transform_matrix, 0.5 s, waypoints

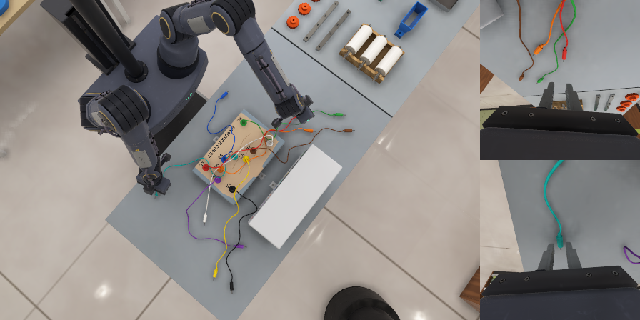R 318 -305 893, 9 -33 -94, 97 26 0, 22. L 565 283 992, 16 45 -88, -95 32 -1, 22. Base. Camera 617 -150 2131, -10 11 -99, 78 63 -1
right matrix: -0.246 0.966 0.086 0.318 0.908 0.260 -0.329 -0.305 -0.340 -0.003 -0.940 0.893; gripper: 0.022
left matrix: -0.276 -0.948 0.158 0.565 -0.835 0.318 0.449 0.283 -0.476 -0.008 -0.880 0.992; gripper: 0.022
base: 0.000 0.000 0.000

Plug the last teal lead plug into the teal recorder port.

right matrix: -0.244 0.966 0.087 0.318 0.908 0.259 -0.329 -0.305 -0.340 -0.001 -0.940 0.875
left matrix: -0.277 -0.947 0.162 0.566 -0.834 0.321 0.450 0.283 -0.478 -0.010 -0.878 0.992
